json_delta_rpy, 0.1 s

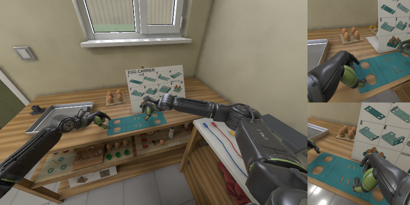R 581 -91 47, 0 50 -86, 100 -1 -1, 24, tips 17 20 107, 17 74 107, 6 43 74, -10 41 66, -22 39 59. L 585 118 44, -2 -61 -79, -100 2 1, 36, tips 15 -10 124, 15 -78 125, 6 -44 74, -10 -40 67, -22 -39 59. Base. Camera 106 -24 518, 76 -22 -61, -28 -96 0

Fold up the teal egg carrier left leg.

{"right": {"position": {"x": 0.6, "y": 17.3, "z": -0.3}, "rotation": {"roll": -0.3, "pitch": -0.1, "yaw": -0.2}}, "left": {"position": {"x": 0.8, "y": 8.7, "z": 1.0}, "rotation": {"roll": -1.3, "pitch": 0.0, "yaw": 0.0}, "grip": 0.22, "thumb": {"thumb_x": 0.0, "thumb_y": -2.8, "thumb_z": -0.1}, "index": {"index_x": 0.1, "index_y": 3.7, "index_z": 0.0}}}
